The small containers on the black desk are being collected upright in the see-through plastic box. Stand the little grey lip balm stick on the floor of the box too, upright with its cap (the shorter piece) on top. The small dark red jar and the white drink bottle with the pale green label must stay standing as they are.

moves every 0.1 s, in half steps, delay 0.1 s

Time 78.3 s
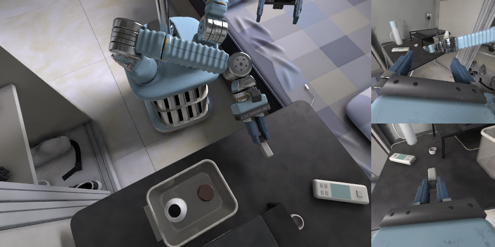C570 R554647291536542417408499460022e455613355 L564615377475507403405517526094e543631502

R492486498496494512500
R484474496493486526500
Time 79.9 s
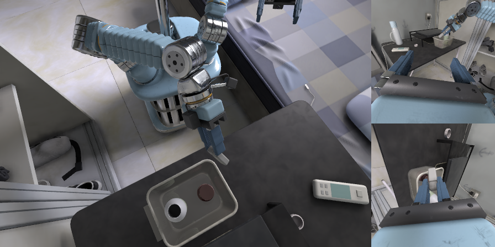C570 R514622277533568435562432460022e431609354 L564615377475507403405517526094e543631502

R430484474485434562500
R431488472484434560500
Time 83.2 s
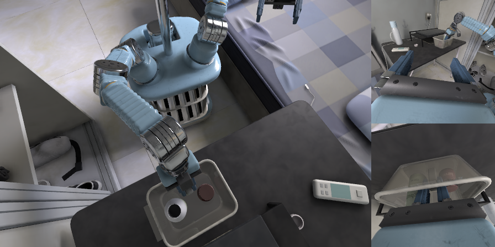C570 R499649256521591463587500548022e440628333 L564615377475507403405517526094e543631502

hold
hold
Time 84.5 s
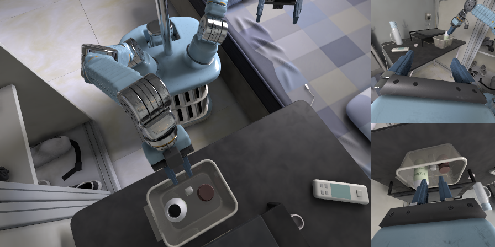C570 R494623264527582450588500548029e429616345 L564615377475507403405517526094e543631502

R479452534489500494540
R488470523493500496540
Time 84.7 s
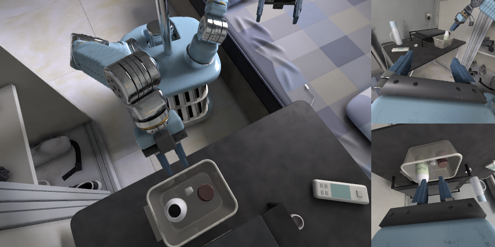C570 R492618268530579446588500548030e426614347 L564615377475507403405517526094e543631502

R494484511496500498531
hold
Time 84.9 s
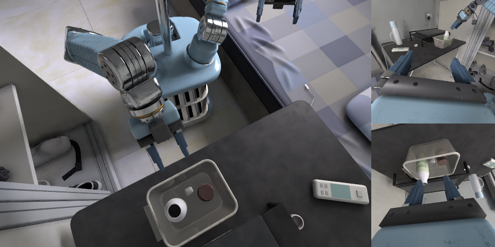C570 R491615270531577444588500548059e424612349 L564615377475507403405517526094e543631502

hold
hold
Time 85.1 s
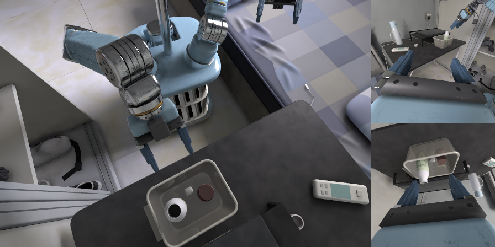C570 R490614270531577444588500548075e423612350 L564615376475507403405517526094e543631502

hold
hold
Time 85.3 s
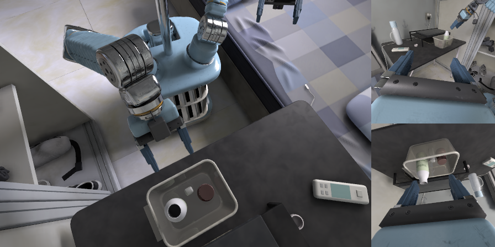C570 R490614270531577444588500548075e424612350 L564615376475507403405517526094e543631502

hold
hold
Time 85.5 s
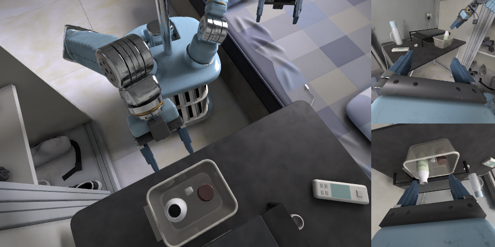C570 R490614270531577444588500548075e423612350 L564615376475507403405517526094e543631502

hold
hold
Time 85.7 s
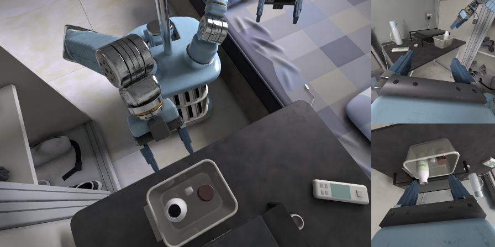C570 R490614270531577444588500548075e423612350 L564615376475507403405517526094e543631502

hold
hold
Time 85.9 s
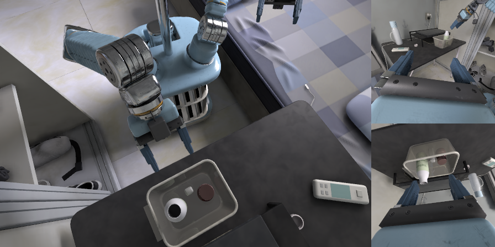C570 R490614270531577444588500548075e423612350 L564615376475507403405517526094e543631502

done
